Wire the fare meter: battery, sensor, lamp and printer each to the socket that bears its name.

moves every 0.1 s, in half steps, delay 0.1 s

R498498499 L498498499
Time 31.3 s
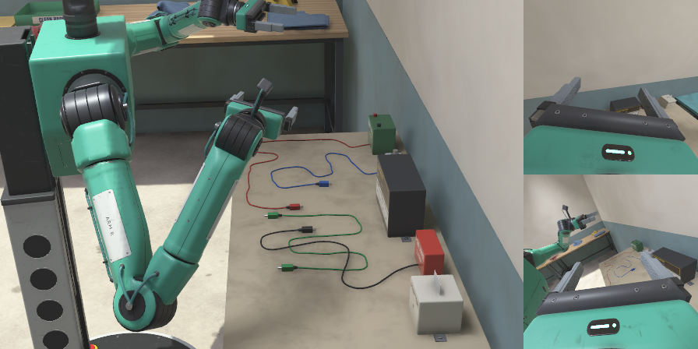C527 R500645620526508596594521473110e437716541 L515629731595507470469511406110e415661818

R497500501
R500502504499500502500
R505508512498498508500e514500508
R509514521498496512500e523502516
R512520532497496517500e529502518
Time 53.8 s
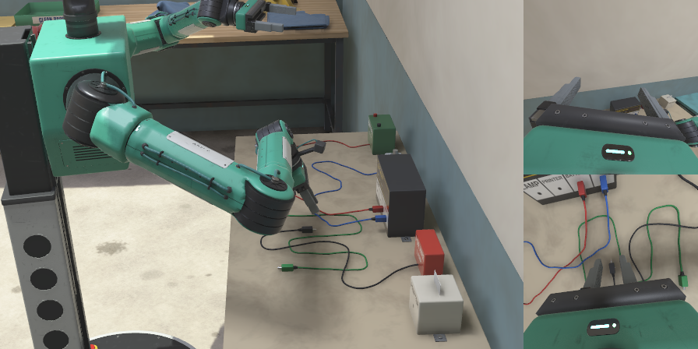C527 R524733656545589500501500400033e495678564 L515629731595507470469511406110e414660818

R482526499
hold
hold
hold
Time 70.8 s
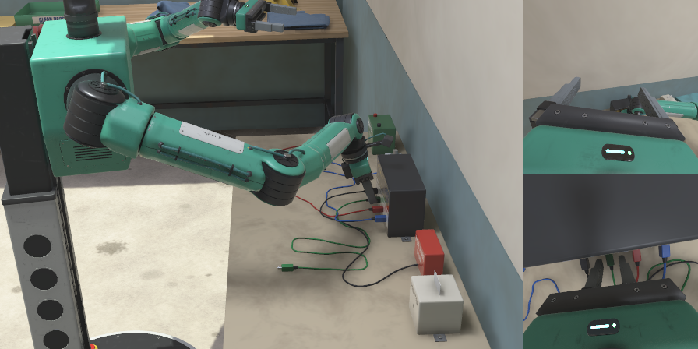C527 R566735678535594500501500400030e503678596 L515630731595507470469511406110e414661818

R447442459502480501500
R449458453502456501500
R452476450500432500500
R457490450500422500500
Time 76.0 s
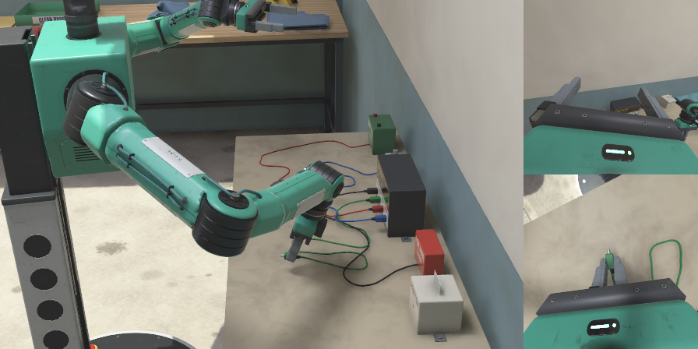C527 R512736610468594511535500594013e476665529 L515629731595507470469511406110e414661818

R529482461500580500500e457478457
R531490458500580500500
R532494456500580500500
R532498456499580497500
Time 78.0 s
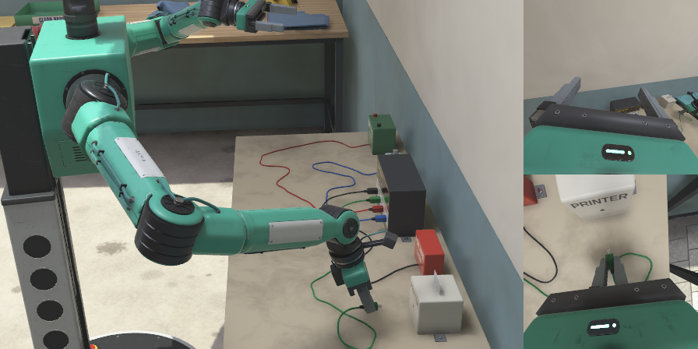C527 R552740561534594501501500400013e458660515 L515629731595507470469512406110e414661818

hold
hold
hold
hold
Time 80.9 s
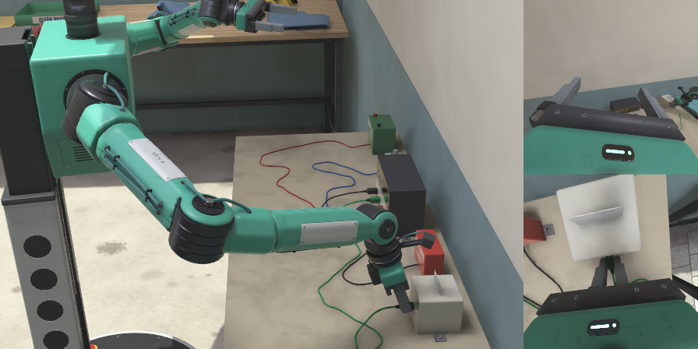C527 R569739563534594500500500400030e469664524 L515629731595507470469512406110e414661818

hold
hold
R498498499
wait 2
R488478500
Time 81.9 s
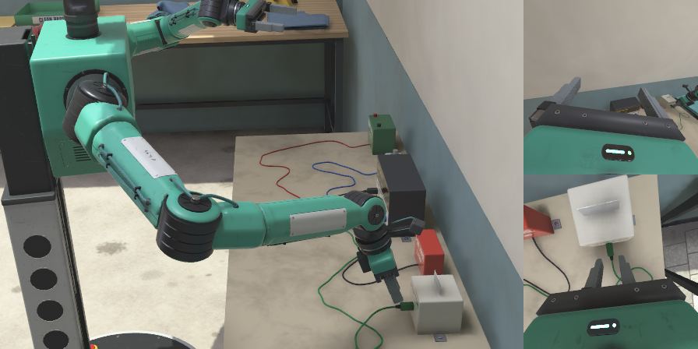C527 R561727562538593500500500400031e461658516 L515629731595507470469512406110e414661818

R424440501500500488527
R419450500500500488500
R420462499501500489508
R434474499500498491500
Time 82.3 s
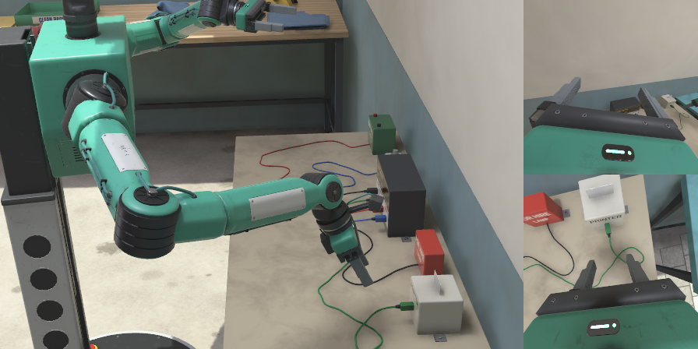C527 R544716562546589500500500400066e446650508 L515629731595507470469512406110e414661818

R452482500
R477492501501500498500
R492498502
hold
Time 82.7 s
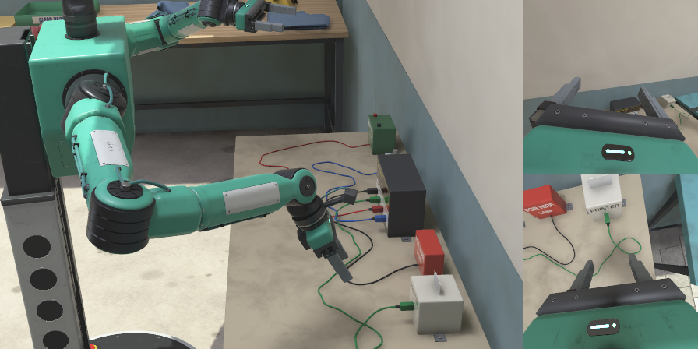C527 R538714562549587500501500400066e440647505 L515629731595507470469511406110e415661818

hold
hold
hold
hold
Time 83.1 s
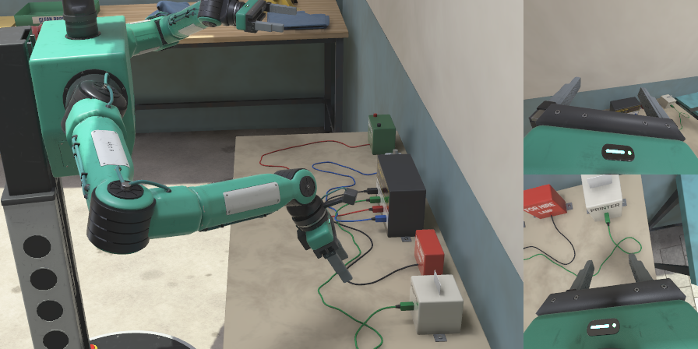C527 R538714562548587501501500400066e440647505 L515629731595507470469512406110e415661818

hold
hold
hold
hold
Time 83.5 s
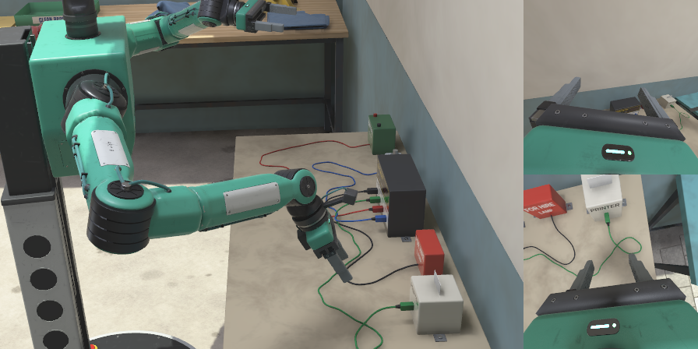C527 R538714562548588501501500400066e440647505 L515629731595507470469512406110e415661818

done
